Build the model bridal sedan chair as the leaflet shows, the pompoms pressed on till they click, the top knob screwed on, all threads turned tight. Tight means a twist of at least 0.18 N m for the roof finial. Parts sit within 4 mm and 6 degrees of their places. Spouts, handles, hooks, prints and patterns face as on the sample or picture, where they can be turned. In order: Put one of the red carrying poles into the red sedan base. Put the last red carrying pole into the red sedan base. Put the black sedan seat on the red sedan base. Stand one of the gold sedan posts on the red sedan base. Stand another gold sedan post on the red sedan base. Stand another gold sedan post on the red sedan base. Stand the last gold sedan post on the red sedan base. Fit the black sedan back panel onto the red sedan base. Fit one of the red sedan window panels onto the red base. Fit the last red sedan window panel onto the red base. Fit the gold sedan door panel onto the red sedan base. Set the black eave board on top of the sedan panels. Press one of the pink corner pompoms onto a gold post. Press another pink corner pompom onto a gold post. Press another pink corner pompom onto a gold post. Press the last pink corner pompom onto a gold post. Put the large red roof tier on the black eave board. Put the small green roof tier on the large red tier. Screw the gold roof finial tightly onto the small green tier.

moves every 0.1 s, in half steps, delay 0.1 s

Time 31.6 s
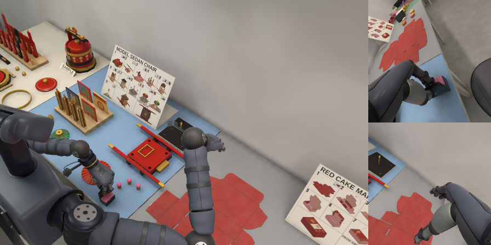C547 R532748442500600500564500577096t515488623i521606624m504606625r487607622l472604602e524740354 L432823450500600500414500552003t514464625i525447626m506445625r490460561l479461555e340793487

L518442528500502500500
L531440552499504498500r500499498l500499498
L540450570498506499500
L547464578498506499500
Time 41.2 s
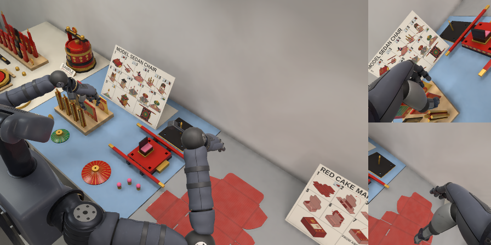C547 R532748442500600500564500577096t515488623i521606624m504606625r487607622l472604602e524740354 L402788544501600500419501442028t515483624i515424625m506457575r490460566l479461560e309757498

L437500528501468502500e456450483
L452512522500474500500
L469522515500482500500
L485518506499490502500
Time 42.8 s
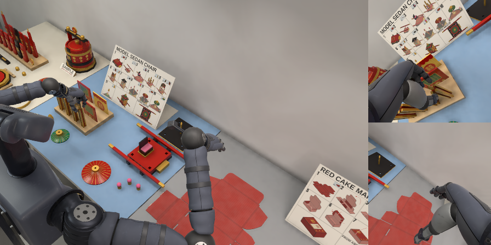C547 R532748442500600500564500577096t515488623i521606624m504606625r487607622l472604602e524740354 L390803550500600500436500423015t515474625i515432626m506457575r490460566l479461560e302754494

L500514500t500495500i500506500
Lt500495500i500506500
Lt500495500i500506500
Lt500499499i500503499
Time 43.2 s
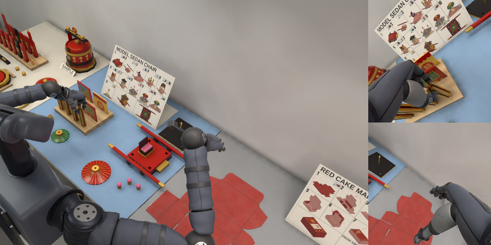C547 R532748442500600500564500577096t515488623i521606624m504606625r487607622l472604602e524740354 L390805550500600500436500423008t515470625i515438626m506457575r490460566l479461560e303755494

Lt500492497i501508497m500500498r500500499l500500499
Lt501485495i502514495m500500497r500500497l500500497
Lt502481494i503517494m500500497
Lm500500497r500500497l501500497
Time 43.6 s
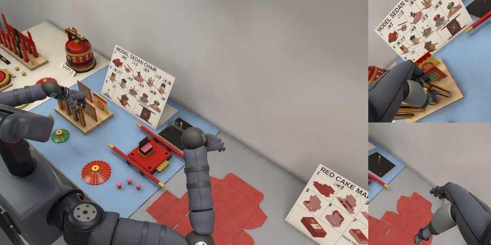C547 R532748442500600500564500577096t515488623i521606624m504606625r487607622l472604602e524740354 L390805550500600500436500423006t515469624i516440625m506456572r490460564l479461557e303755494

L500496500t502481494i503517494m500500497r500500497
L500478500m500500497r500500497l501499498
L502458499m500500497r500500497l500500498
L517448495
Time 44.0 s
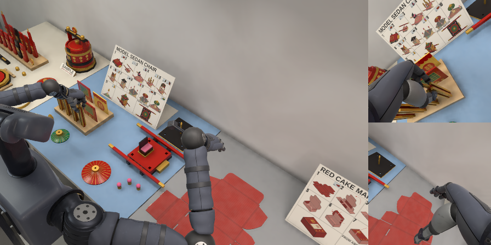C547 R532748442500600500564500577096t515488623i521606624m504606625r487607622l472604602e524740354 L390800550500600500436500423005t515468624i516440625m506456568r490460560l479460554e302753494

L538448487t502482494i503518493m500500497r500499497l500500498
L567464481
L591482477m500500497l500499498
L603490473t501488497i501512496m500500497r499499498
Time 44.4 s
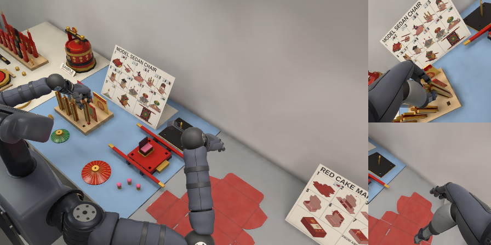C547 R532748442500600500564500577096t515488623i521606624m504606625r487607622l472604602e524740354 L403792546500600500436500423005t515468624i516440625m506456565r490459558l479460552e314762499

L602494471t501492498i501508497l500499499
L602496471m500499498r500499499l500499499
L600498472m500499499r500498499
L600498472
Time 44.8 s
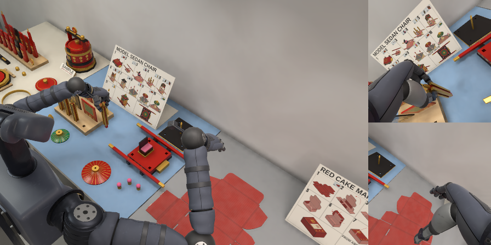C547 R532748442500600500564500577096t515488623i521606624m504606625r487607622l472604602e524740354 L426791541500600500436500423007t515469624i516439625m506455562r490458556l478459551e336772505

L600498472
L600498472
L600498472
L600496472
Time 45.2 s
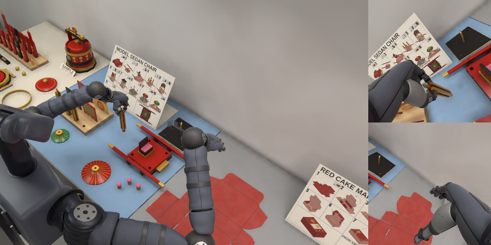C547 R532748442500600500564500577096t515488623i521606624m504606625r487607622l472604602e524740354 L448791535500600500436500423007t515469624i516439625m506455562r490457556l478459551e359774506

L600498472
L598504472501502498500t501489497i501511497
L591510475t502487496i502513496
L567520481t502485495i502515495e554494487
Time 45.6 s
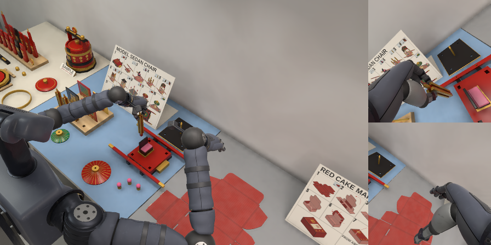C547 R532748442500600500564500577096t515488623i521606624m504606625r487607622l472604602e524740354 L470792529500600500436500423007t515469624i516440625m506455562r490457556l478459551e379773503

L540528489t502483494i502516494
L516520498t502482494i503518493
Lt502481494i503519493
hold
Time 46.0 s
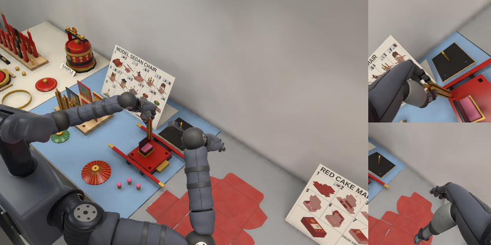C547 R532748442500600500564500577096t515488623i521606624m504606625r487607622l472604602e524740354 L475796528501600500436501423006t515468624i516440625m506455562r490457556l478459551e383773501

Lt501487496i502514495l500499500
L499500498t501492498i502509497
L499504498
L498508499
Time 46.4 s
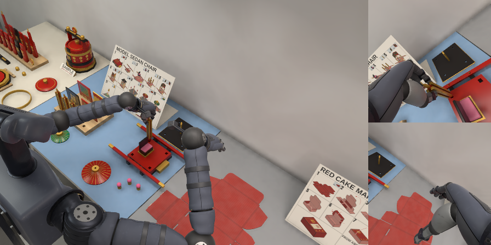C547 R532748442500600500564500577096t515488623i521606624m504606625r487607622l472604602e524740354 L475796527501600501436501423007t515468624i516439625m506455562r490457556l478458551e382774501

L496510499
L498510499
L500510500
L500510500
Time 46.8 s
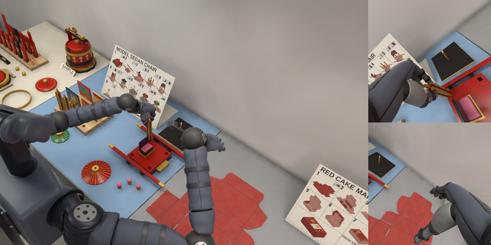C547 R532748442500600500564500577096t515488623i521606624m504606625r487607622l472604602e524740354 L475798527501600500436501423007t516469624i516439625m506455562r490457556l478458551e382775501

L500510500
L500512500t501490497
L500500500t501488496i501512496
Lt501486496i501513496
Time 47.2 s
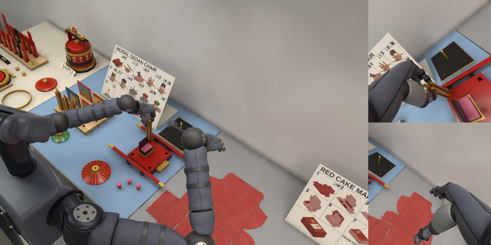C547 R532748442500600500564500577096t515488623i521606624m504606625r487607622l472604602e524740354 L475799527501600501436501423006t515468624i516439625m506455562r490457556l478458551e382775500

hold
hold
Lt502487496i502514495
hold
